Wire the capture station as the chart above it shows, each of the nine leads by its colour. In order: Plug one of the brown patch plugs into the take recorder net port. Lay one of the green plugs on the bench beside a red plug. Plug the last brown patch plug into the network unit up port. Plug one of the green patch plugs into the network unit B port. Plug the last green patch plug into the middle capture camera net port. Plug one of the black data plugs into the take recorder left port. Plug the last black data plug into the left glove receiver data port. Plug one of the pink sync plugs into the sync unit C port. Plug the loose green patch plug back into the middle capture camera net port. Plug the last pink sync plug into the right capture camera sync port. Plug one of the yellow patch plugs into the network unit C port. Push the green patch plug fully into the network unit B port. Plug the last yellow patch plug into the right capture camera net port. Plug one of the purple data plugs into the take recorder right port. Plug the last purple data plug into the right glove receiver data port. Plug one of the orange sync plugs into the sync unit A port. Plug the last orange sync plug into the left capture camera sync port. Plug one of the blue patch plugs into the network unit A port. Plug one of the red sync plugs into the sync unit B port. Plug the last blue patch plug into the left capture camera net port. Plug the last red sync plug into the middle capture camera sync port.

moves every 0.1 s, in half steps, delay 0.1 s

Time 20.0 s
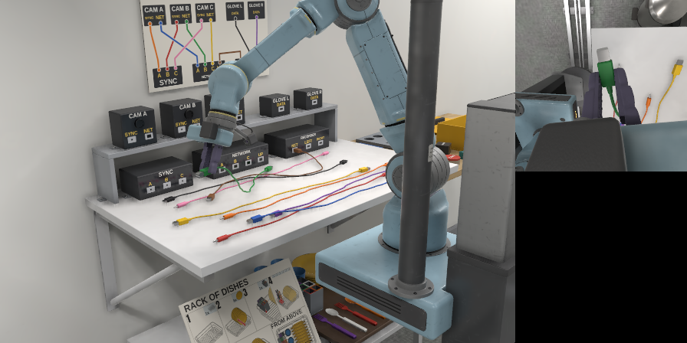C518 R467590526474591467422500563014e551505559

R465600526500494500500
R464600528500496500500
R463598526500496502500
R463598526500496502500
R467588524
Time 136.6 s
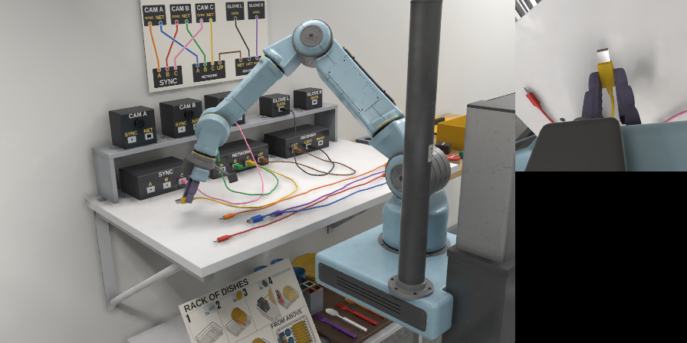C518 R448621571461591485464500593014e532528588

R531418556500536500500
R538428564500536500500
R545440575500538500500
R553452583500538500500
R555470587500534500500
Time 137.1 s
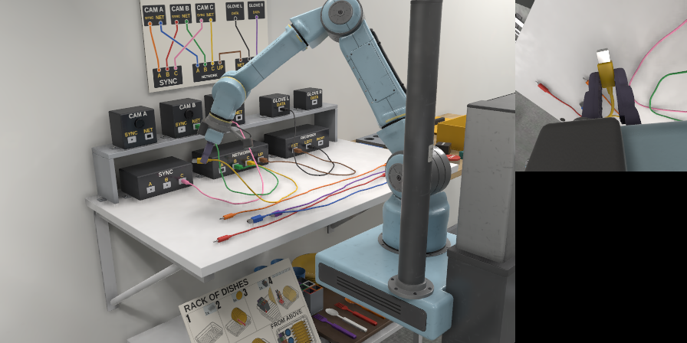C518 R459600588458591499499500600014e549514581

R558480593500534498500
R558486593500532498500
R558492593502530500500
R560494593502530500500
R562494595500532500500
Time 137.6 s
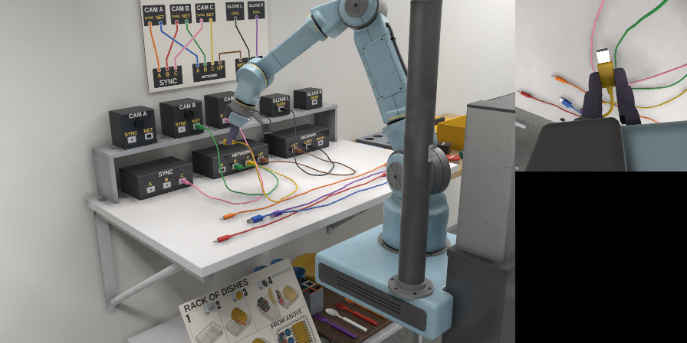C518 R475596613460591513529500596014e560509579

R560494593500530500500e527500516
R560494593500530500500
R558494593500530500500
R552494595502532500500
R540496602502532500500
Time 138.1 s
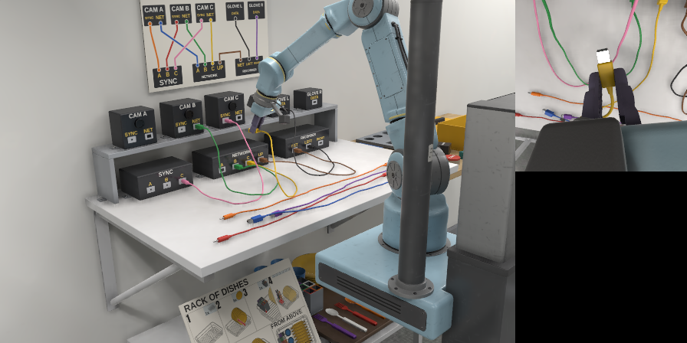C518 R492594639465591523556500583014e567509583

R522498605500528498500
R494498605500524498500
R470500602500520500500
R453502591502516500500
R448504575502512500500
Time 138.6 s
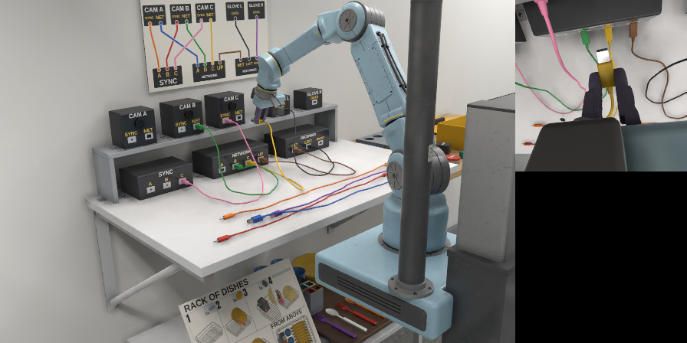C518 R493594667472591530574500568014e562518595

R453502553
R468502534500504502500
R485498515
R494500504
R498498500502500500500
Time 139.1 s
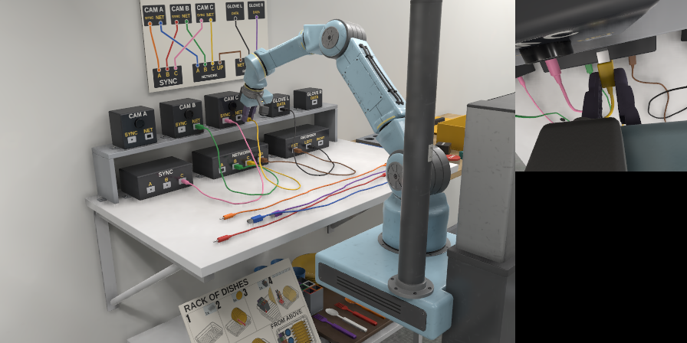C518 R484594678473591532577500564014e552528603

hold
hold
hold
hold
R496500504
R494500508
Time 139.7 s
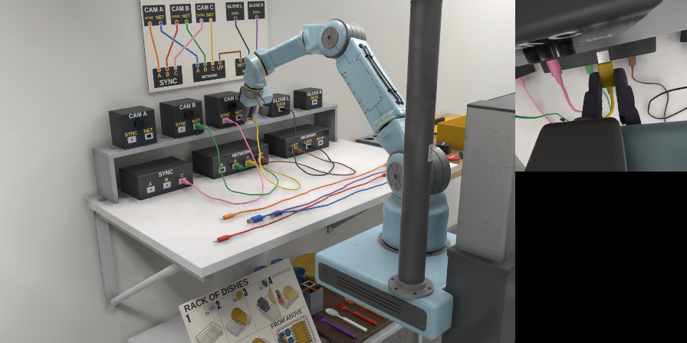C518 R484594678473591533577500564014e552528603

R492502508
R492502506
R494500506
R494500506
R494500508
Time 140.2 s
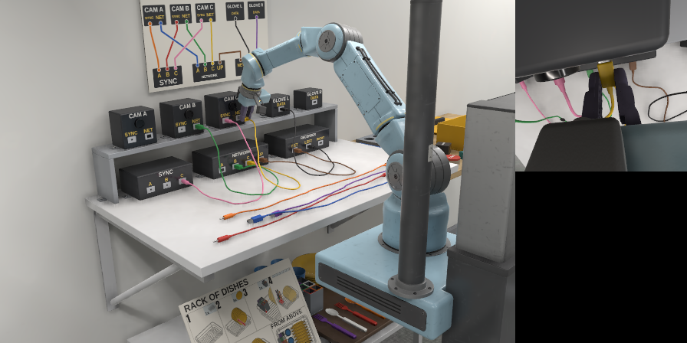C518 R482594680473591533577500564014e550531605

R492500508
R493500510
R493500510
R493500512
R491502513
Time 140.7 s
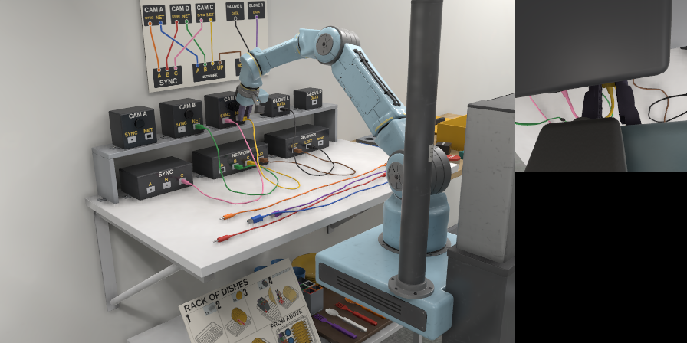C518 R481594681474591532577500563014e548533606

R489502515
R491502513
hold
R493502512
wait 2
R496502508
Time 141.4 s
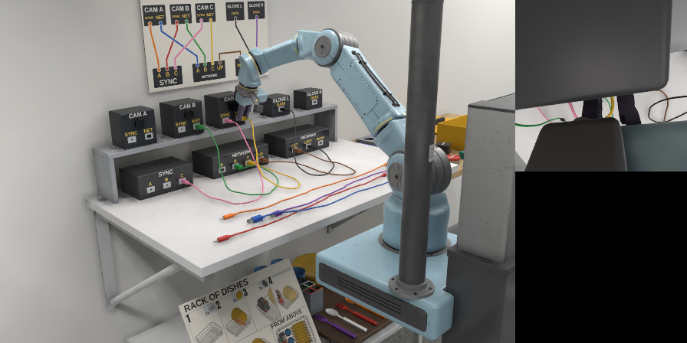C518 R480594682474591532577500563014e547534607

R498502504502500502510
R500502502502500502507
hold
hold
R502496500
